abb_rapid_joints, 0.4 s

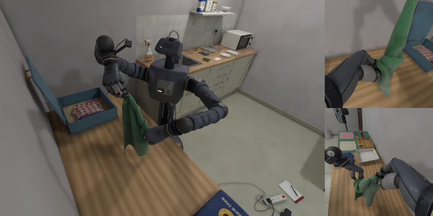R joints 127 27 -90 63 115 -75 36, 601 -70 1307, -11 41 -91, 97 26 0, 0, tips 14 43 124, 22 52 126, 3 50 125, -13 47 121, -27 49 110. L joints 95 32 -82 69 130 -64 5, 598 37 1092, -44 -50 -75, -74 67 0, 0, tips 16 -44 123, 22 -53 127, 3 -45 125, -13 -47 122, -28 -49 109. Torso joints 639. Base. Camera 1109 212 1690, -77 -17 -62, -28 96 9
T_ROB_R: MoveAbsJ [126.7,26.7,-90.0,62.7,115.0,-75.4,35.8], vmax, fine, tool0;
T_ROB_R: g_MoveTo 0.0;
T_ROB_R: Set_thumb [14.0,42.8,124.2];
T_ROB_R: Set_index [21.8,52.2,126.2];
T_ROB_R: Set_middle [2.5,49.8,124.7];
T_ROB_R: Set_ring [-12.9,47.0,121.1];
T_ROB_R: Set_little [-27.1,49.4,109.6];
T_ROB_L: MoveAbsJ [94.7,31.6,-81.9,68.8,129.7,-64.4,4.6], vmax, fine, tool0;
T_ROB_L: g_MoveTo 0.0;
T_ROB_L: Set_thumb [15.7,-44.2,123.2];
T_ROB_L: Set_index [22.2,-53.4,126.6];
T_ROB_L: Set_middle [3.3,-45.0,124.8];
T_ROB_L: Set_ring [-12.9,-47.1,121.5];
T_ROB_L: Set_little [-28.0,-49.3,109.1];
Set_torso [639.3];
Set_base [0.0,0.0,0.0];

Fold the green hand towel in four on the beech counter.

T_ROB_R: g_MoveTo 0.5;
T_ROB_R: Set_thumb [21.1,84.8,97.7];
T_ROB_R: Set_index [18.2,25.3,112.0];
T_ROB_R: Set_middle [4.8,38.6,117.9];
T_ROB_R: Set_ring [-12.9,47.7,121.1];
T_ROB_R: Set_little [-27.1,50.1,109.6];
T_ROB_L: MoveAbsJ [94.7,31.6,-81.9,68.8,129.7,-64.4,4.7], vmax, fine, tool0;
T_ROB_L: Set_thumb [21.8,-82.9,98.1];
T_ROB_L: Set_index [17.8,-23.5,111.3];
T_ROB_L: Set_middle [5.0,-35.0,117.2];
T_ROB_L: Set_ring [-12.8,-47.0,121.5];
T_ROB_L: Set_little [-27.9,-49.5,109.1];
